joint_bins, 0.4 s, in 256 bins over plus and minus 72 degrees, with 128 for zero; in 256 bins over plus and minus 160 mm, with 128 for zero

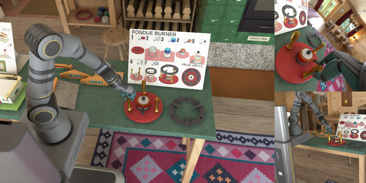R joints 60 14 25 135 106 -39 -55, 285 -260 112, 0 0 -100, -16 -99 0, 9, tips 13 24 104, 13 53 105, 6 37 54. Torso joints 572. Base. Camera -402 -422 936, 66 12 -74, 14 -99 -3

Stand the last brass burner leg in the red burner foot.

128 128 128 128 128 128 128 0 128 128 128 128 128 128 128 128 128 128 128 128 128
